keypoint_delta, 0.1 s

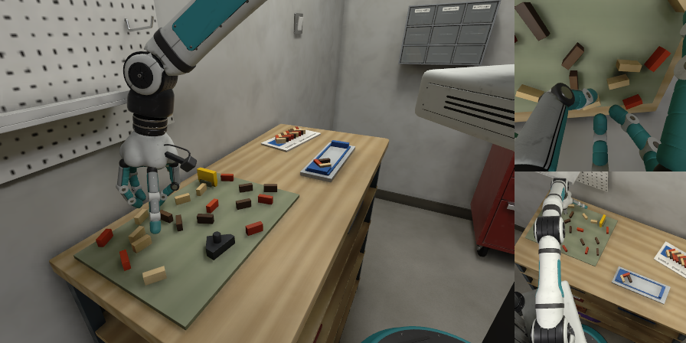R -236 301 491, -22 98 -2, -97 -22 -12, 23, tips 0 -19 147, 112 -36 129, 12 16 146, -11 15 146, -112 -36 130. Base. Camera 1207, -1 45 90, 100 3 0

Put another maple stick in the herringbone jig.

R477524481491499501499499509t500500499i500500500m500500500r500500500l498500498 B500500500
